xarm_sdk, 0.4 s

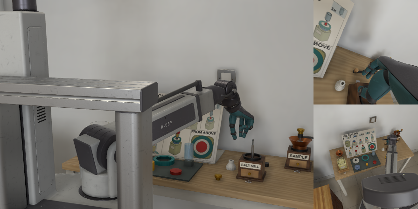R 587 -340 153, -1 0 -100, 83 -56 -1, 30, tips 15 25 122, 24 71 124, 6 70 123, -9 31 78, -18 32 70. Base. Camera -942 -459 594, 94 28 -21, 29 -96 0
arm.set_servo_cartesian([587.1, -340.0, 152.7, -179.6, 0.3, 56.1])
arm.set_gripper_position(276)
arm.move_thumb(15.1, 25.3, 122.0)
arm.move_index(23.8, 70.9, 123.5)
arm.move_middle(6.3, 70.1, 123.1)
arm.move_ring(-8.6, 31.5, 78.3)
arm.move_little(-18.4, 31.8, 70.1)
base.move(0.0, 0.0, 0.0)

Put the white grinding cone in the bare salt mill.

arm.set_servo_cartesian([594.5, -332.2, 127.2, -179.6, 0.0, 82.7])
arm.set_gripper_position(292)
arm.move_thumb(15.2, 24.0, 122.0)
arm.move_index(23.9, 71.9, 123.3)
arm.move_middle(6.3, 70.7, 123.0)
arm.move_ring(-8.7, 31.4, 78.0)
arm.move_little(-18.1, 32.0, 70.6)
base.move(0.0, -0.1, 0.0)
